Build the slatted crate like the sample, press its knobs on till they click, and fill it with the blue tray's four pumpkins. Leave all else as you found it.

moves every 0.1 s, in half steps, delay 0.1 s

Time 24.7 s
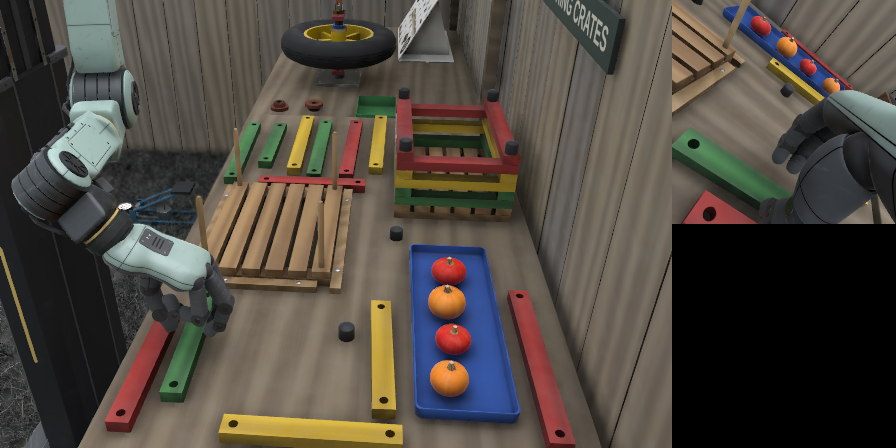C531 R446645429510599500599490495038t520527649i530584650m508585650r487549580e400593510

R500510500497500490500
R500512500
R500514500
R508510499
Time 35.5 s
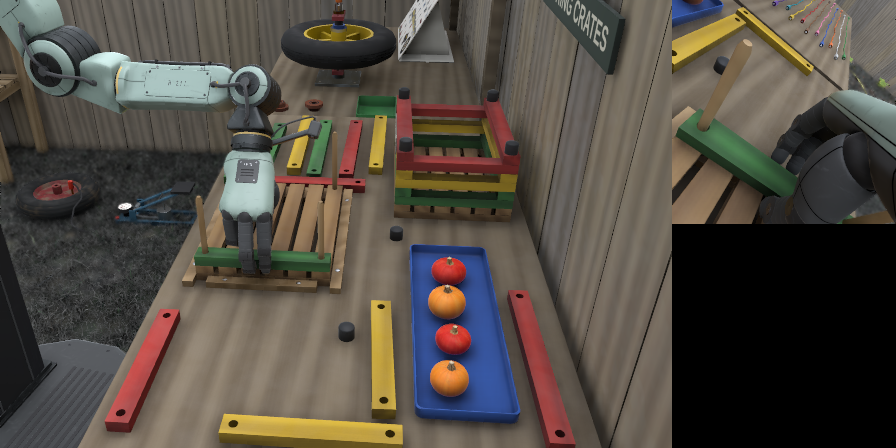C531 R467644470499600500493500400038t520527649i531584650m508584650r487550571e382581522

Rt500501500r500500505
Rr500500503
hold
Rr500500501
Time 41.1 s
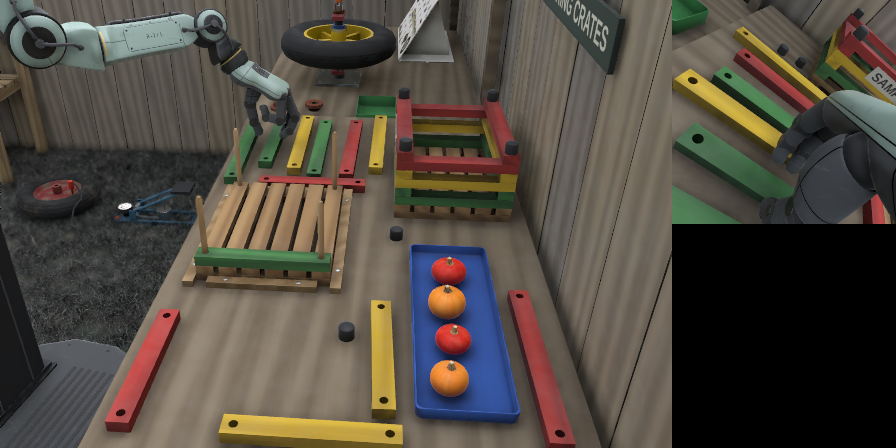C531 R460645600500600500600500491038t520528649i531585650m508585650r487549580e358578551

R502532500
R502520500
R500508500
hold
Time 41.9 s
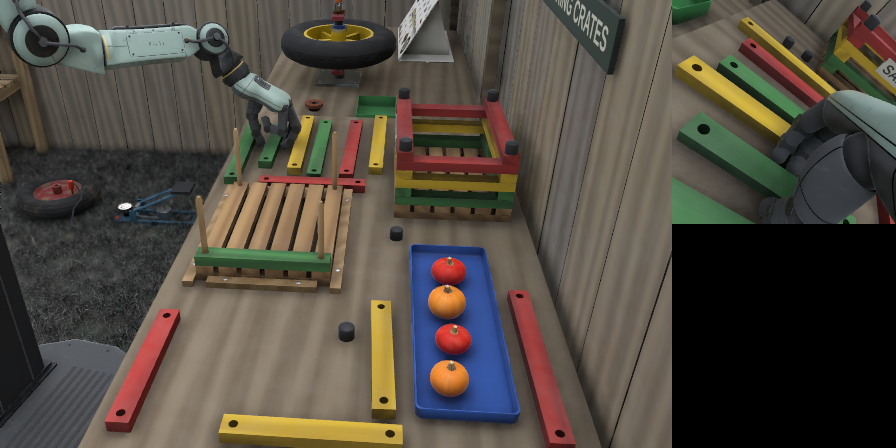C531 R461651600500600500600500491037t520528649i531585650m508583649r487549580e359578552

Rt500505500i500491500
Rt499504500i500495500m500496500
Rt500499500i499500500m500496500
Ri500501500m500496500
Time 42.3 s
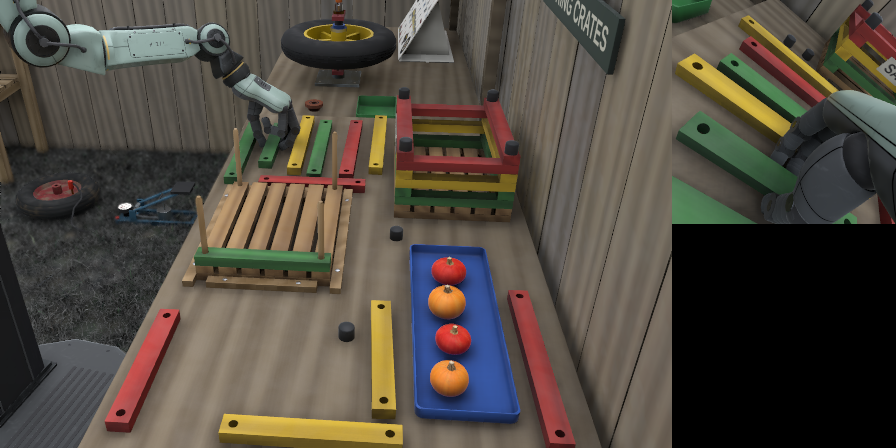C531 R461651600500600500600500491028t520532649i531578650m508579650r487549580e360578552

Rt501508498i499495499m500498499
Rt502523494i499488497m500492497r500500497
Rt503535488i498483495m499487494r500500496
Rt504537486i498481494m499484493
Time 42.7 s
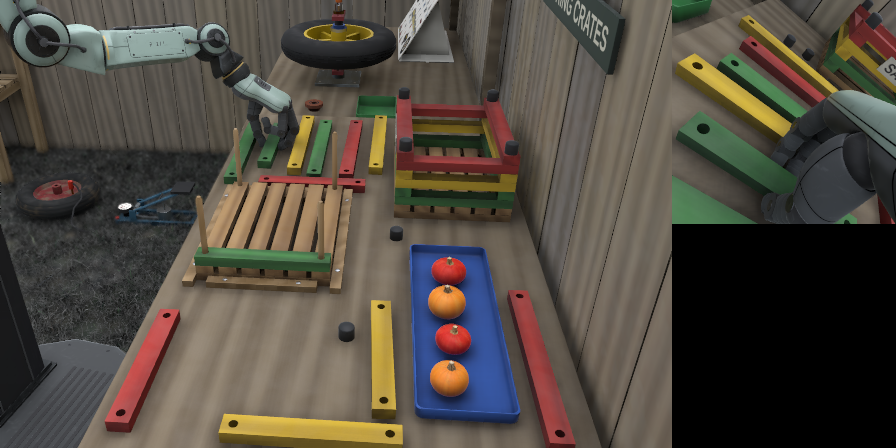C531 R461651600500600500600500491025t520534648i531577650m508578650r487549578e360578552

R498494498500496500500m499483493r500500497
R499484492500490500500t504533488m500484493r500500497
R500472486500482500500t503531489i497483494m499485494r500500497
R503464478500474498500t503529490i497484495m499486494r500500497
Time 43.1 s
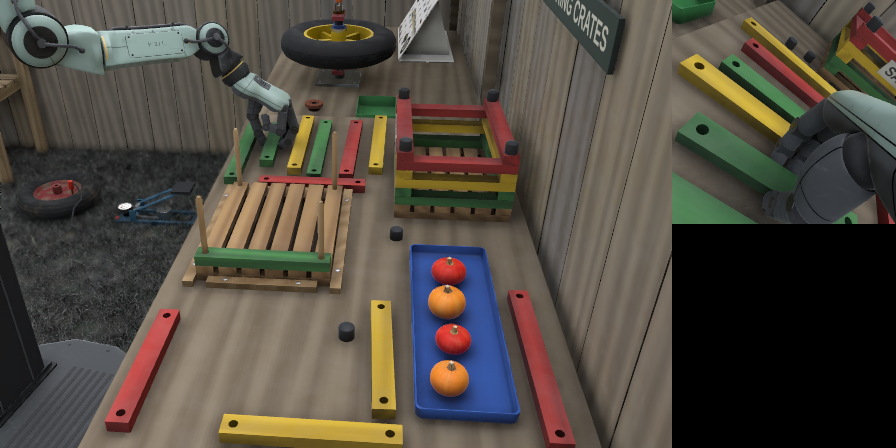C531 R460649599500600500600500497024t520534648i532577650m509578649r487549574e358579550

R504462472502470500500t503527491i497486495m499488495r500501497
R507460465502468502500t503525492i498486496r500501497
R510458461500464500500t502524493i498487496m500489496r500501497
R508458457500462500500t502523493r500501497
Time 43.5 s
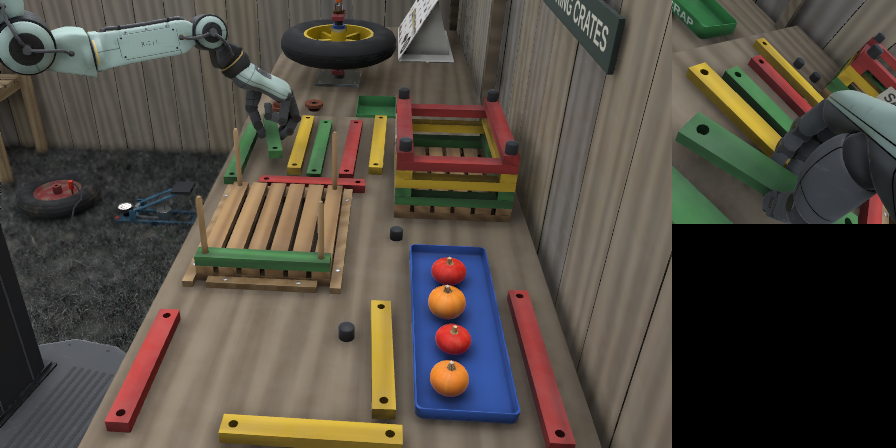C531 R462640592500600500598500520024t520534648i531577650m508578649r487550570e355580544

R509456453500462500500m499490496
R511456449500464500500t502522493i499488496r500502499
R512458445500464500500
R514456443500462500500t503523493i498487496m500489496
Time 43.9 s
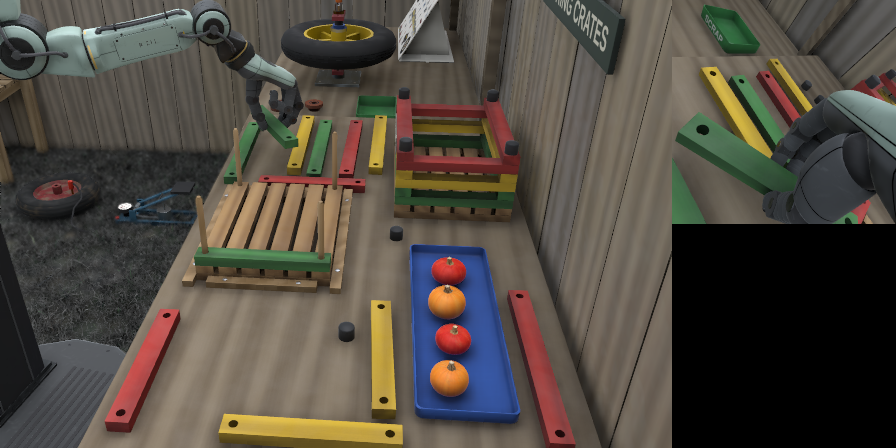C531 R463631582500600500588500547024t519534648i531577650m508578650r487551568e357580540

R514458443500462500500t503525492
R514460443498462500500
R514462441498462502500
R514462441500462502500
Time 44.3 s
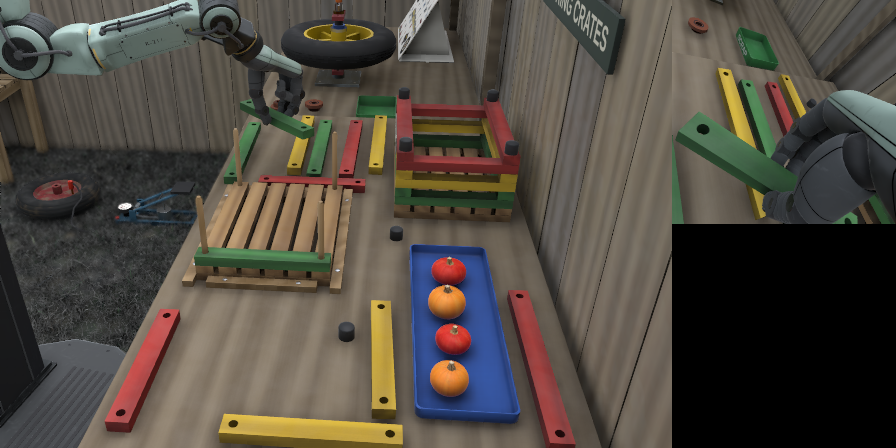C531 R466622569501600500571499571024t520534648i530577650m508578650r487552568e365578536

R514466443500464502500
R514470445500464502500
R513472447498462502500
R513476449498462502500
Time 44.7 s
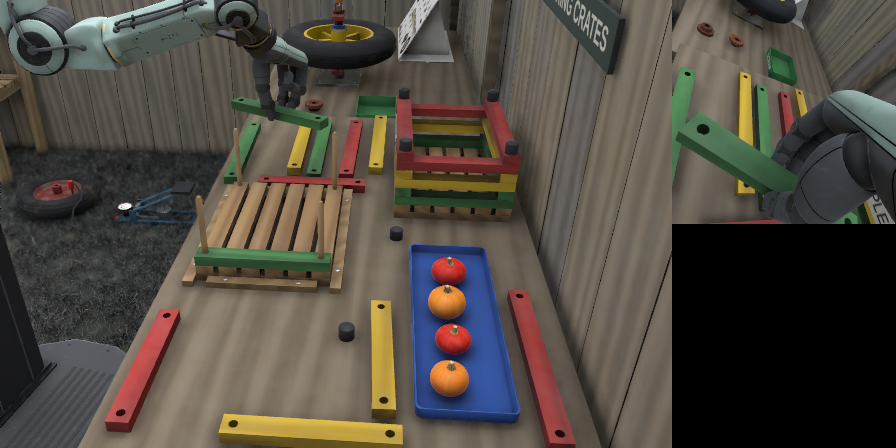C531 R469615557500600500548499588024t520534648i530577650m508578650r487552568e376573532

R513480451500464502500
R512484455500466500500
R510490461500468500500
R509496467500474502500
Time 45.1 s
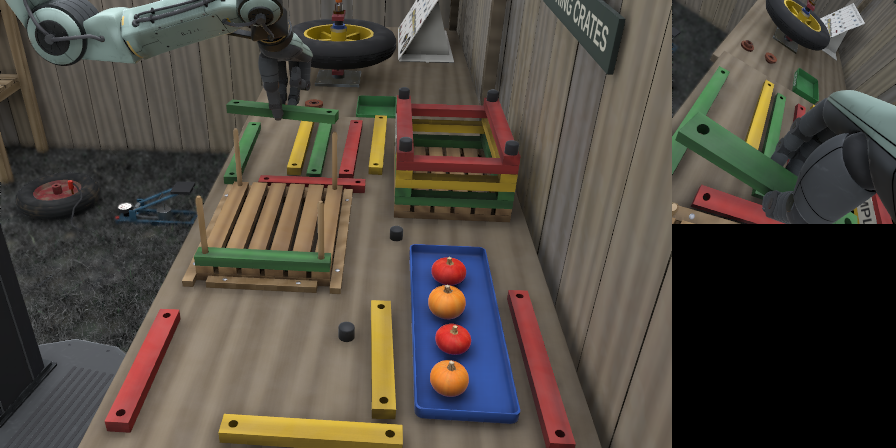C531 R472611547501600500522499598024t520534648i530577650m508578650r487552568e387567527

R508498473498480502500
R505500480498486500500
R501500490
R501498496500498500500
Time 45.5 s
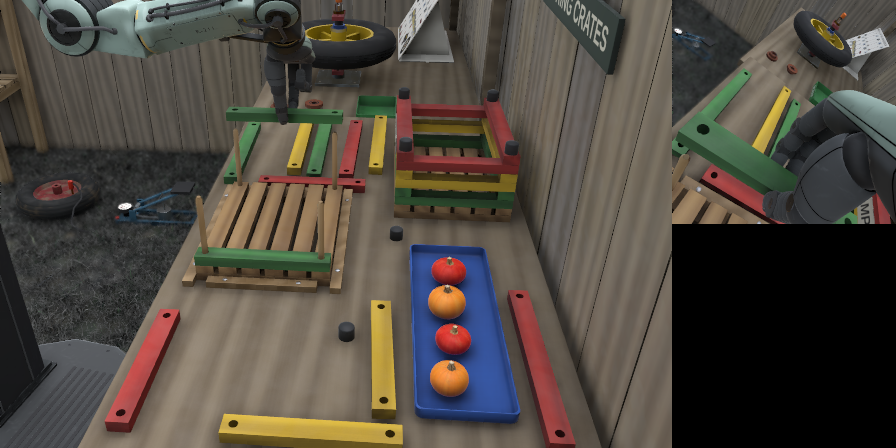C531 R473610541500600500509500600024t520534648i530577650m508578650r487552568e391564525

R500498500
Ri499486496m499488495
hold
hold
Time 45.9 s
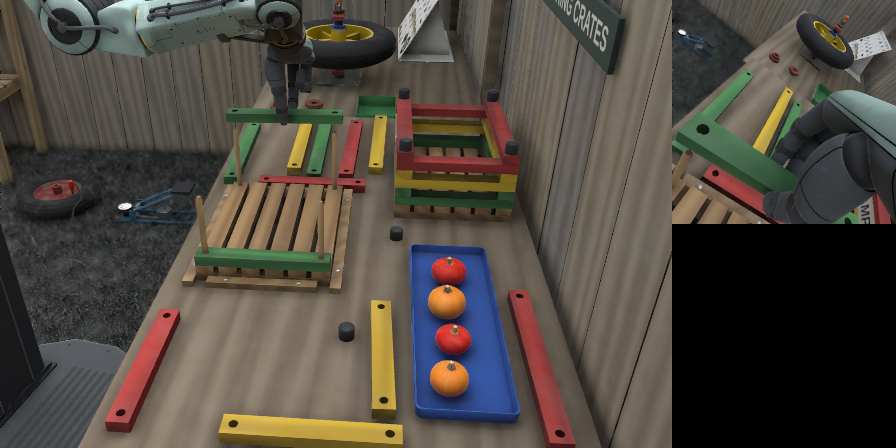C531 R473610541500600500508500600024t520534648i531577650m508578650r487552568e392564524

R499506492500502500500
R498514484
R498514484502502502500t503524493i498487496
R500508488
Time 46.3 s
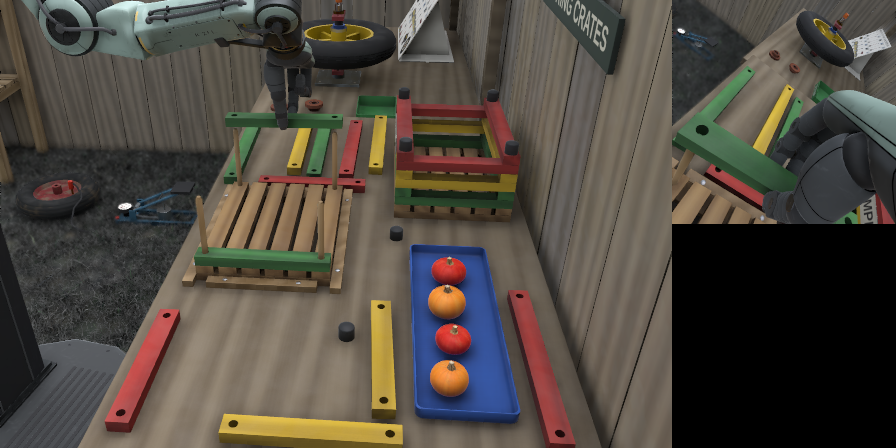C531 R473613539499600501509499600024t520534648i531577650m508578650r487552568e392564523

R503506494500502500500
R500508500
R498512502
R500516500
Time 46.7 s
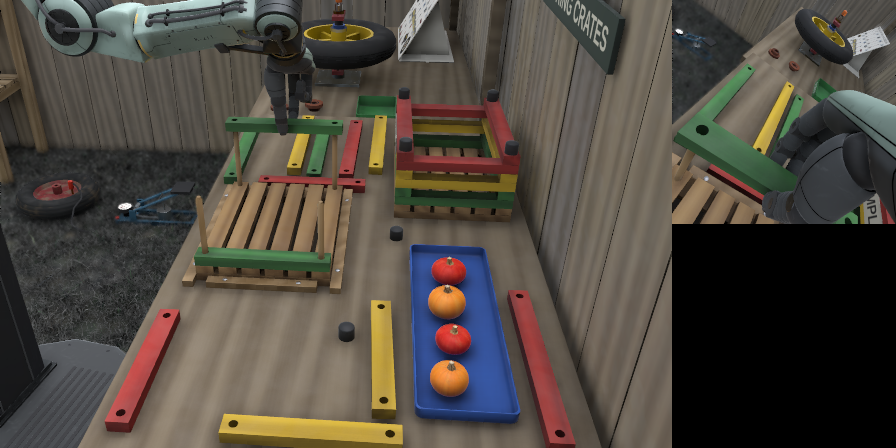C531 R473615538499600501510499599024t520534649i531577650m508578649r487552568e391564523

R500522500
R500528500
R500544500
R500558500
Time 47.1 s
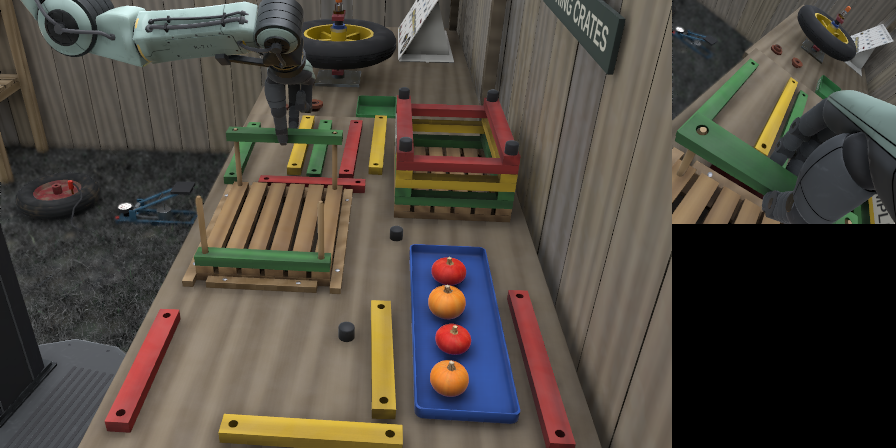C531 R473622538499600501510499600024t520534649i531577650m508578649r487552568e391564523

R500570500
R500576500
R500570500
R500558500
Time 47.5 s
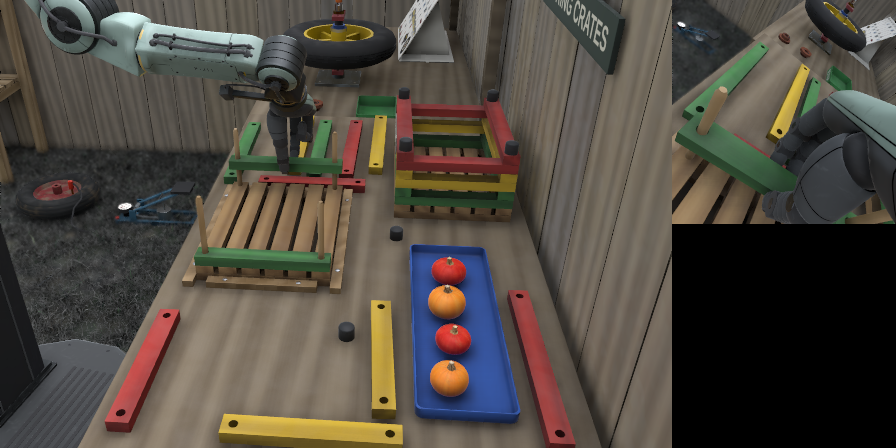C531 R473638538499600501510499600024t520534649i531577650m508578649r487552568e393563523

R500538500
R498522500
R498510500
hold
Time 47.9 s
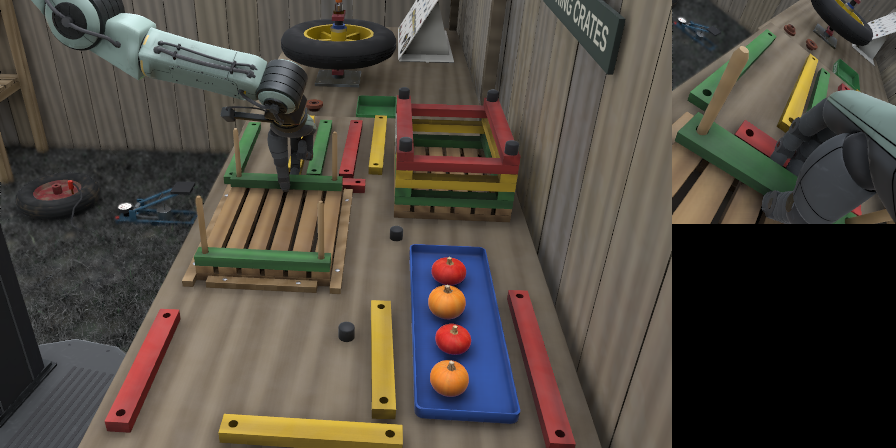C531 R473644538499600501510499600024t520534649i531577650m508578649r487552568e395561522

R500500500
hold
Rt502518495i498490497m500492497
R500500500t501506499i499497499m500497499
R500502500t500499500i500501500m500501500
R500500500
R500498500t500499500i500501500m500501500
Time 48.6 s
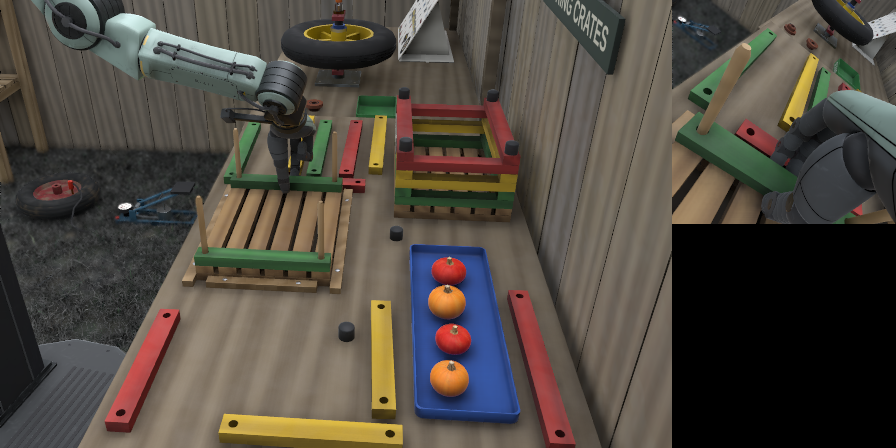C531 R473644538500600501510499600027t520532649i531578650m508579650r487552568e395561522

R500488500500506500500i500501500m500501500
R500478500500512500500t500498500i500503500m500503500
R498474502500520500500t500495500i500506500m500505500r500498503
R497472506500524500500r500499506
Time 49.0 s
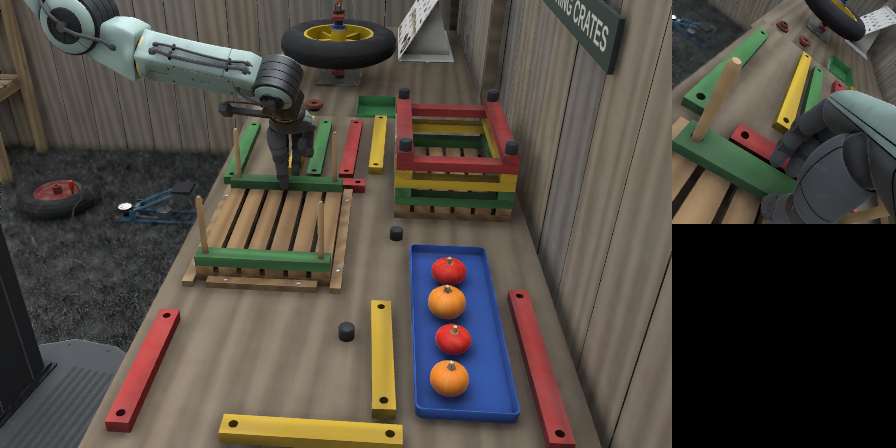C531 R473640538500600501519499598033t519530649i531582650m508582650r487552568e390565523

R500476512500530500500t500498500r500499506
R503480519500534500500r500499507
R504486527500536500500r500498505
R507490535500536500500r500498505
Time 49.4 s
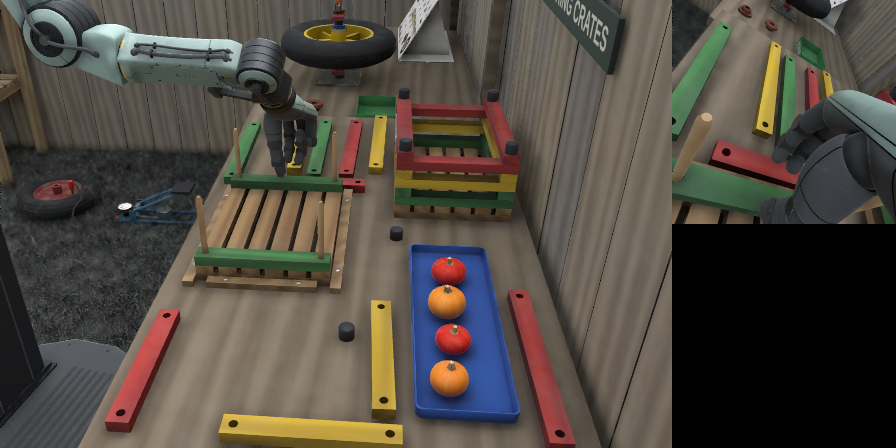C531 R474636542500600500543500590038t519527649i531585650m508585650r487549577e381571526

R510494544500536500500
R512498546500538500500
R515502553500538498500
R517504555500536498500
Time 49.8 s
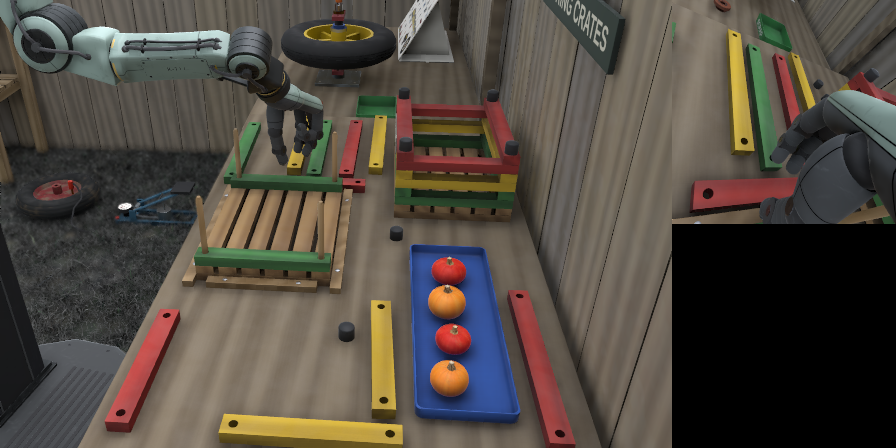C531 R476635551499600501564500577038t520527649i531585650m508585650r487548579e376573530

R516506559500536500500
R516508561500538500500
R518510561500538498500
R518510561500538498500
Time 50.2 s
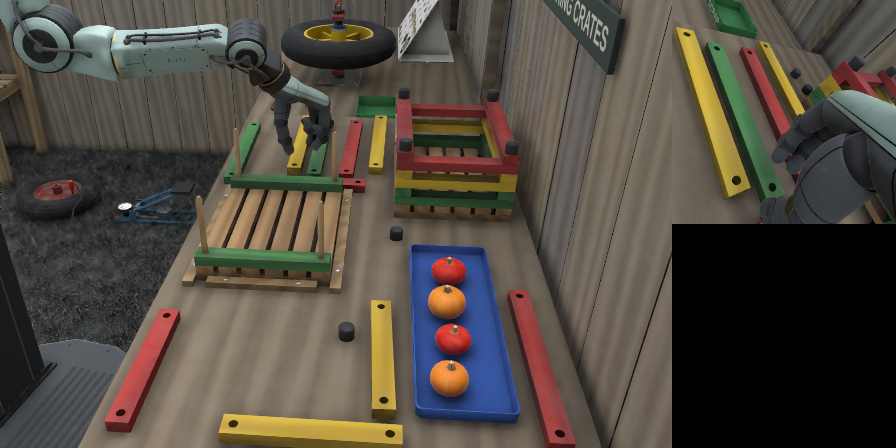C531 R480636564499600501583500556038t520528649i531585650m508585650r487548580e372575536

R518512561500536500500
R518512559498536500500
R518510557498538498500
R515512553500538498500
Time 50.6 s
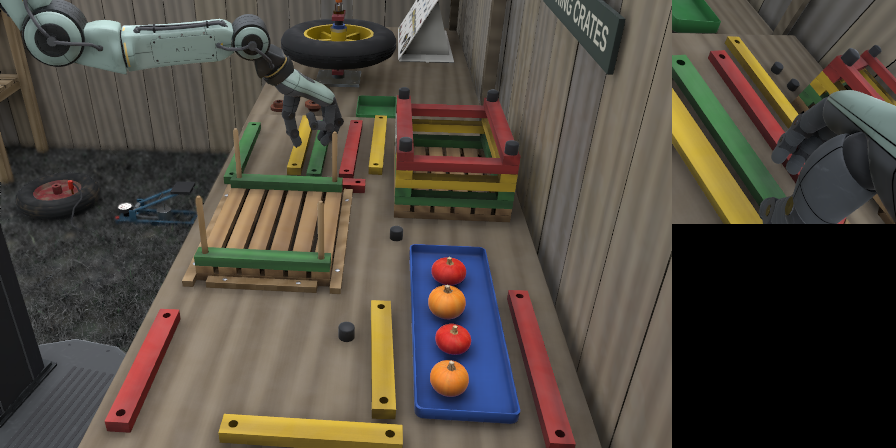C531 R484639577499600500595501530038t520528649i531585650m508585650r487548580e373575543

R513512548500536500500
R512510544500532500500
R511508538500528500500
R510506532500524500500
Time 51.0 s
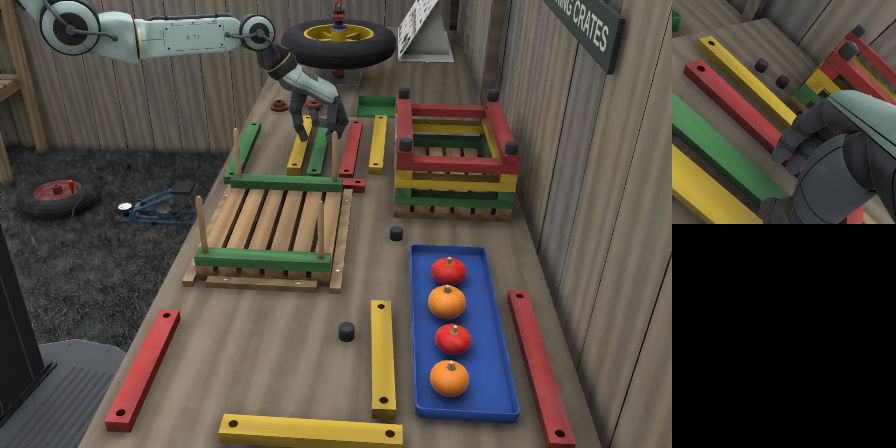C531 R487642588500600500600500502038t520528649i531585650m508585650r487548580e378571552

R505504521500518500500
R502504512500512500500
hold
hold
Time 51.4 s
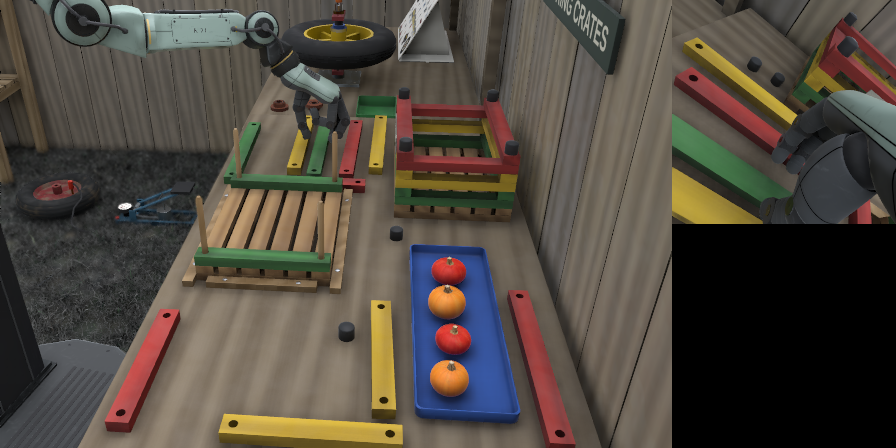C531 R488642592499600500600501492038t520528649i531585650m508585650r487548580e380569555

hold
R500504500501500494500
R500508500499500490500
R498514500498500486500
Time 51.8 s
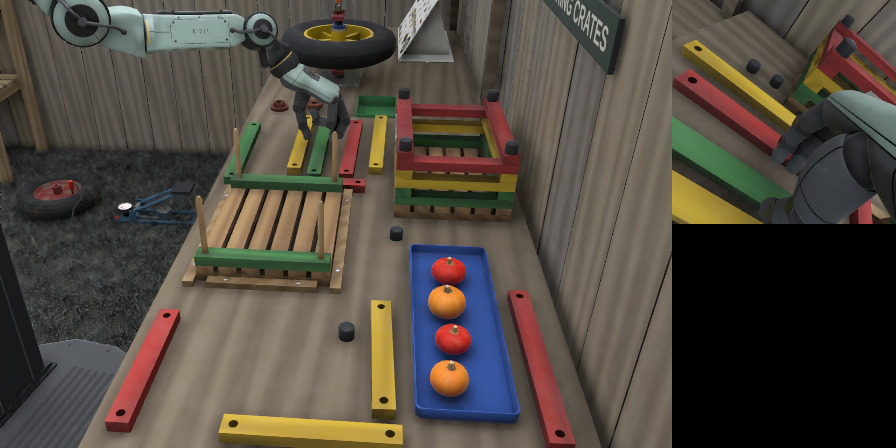C531 R488643591503600500600497492038t520528649i531585650m508585650r487548580e379570555

R500516500499500482500
R498514500500500484500
R500510500499500490500
R500512500
